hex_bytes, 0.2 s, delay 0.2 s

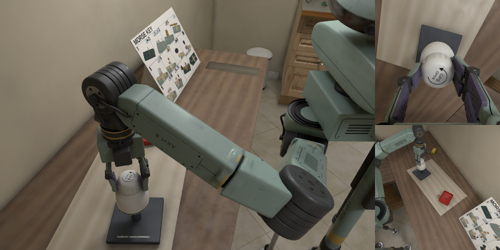R -129 492 403, 0 100 0, 97 0 23, 53. Base. Camera 664, 0 63 77, 100 0 0

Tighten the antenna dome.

7FA8018017FD800D29AB2800800800
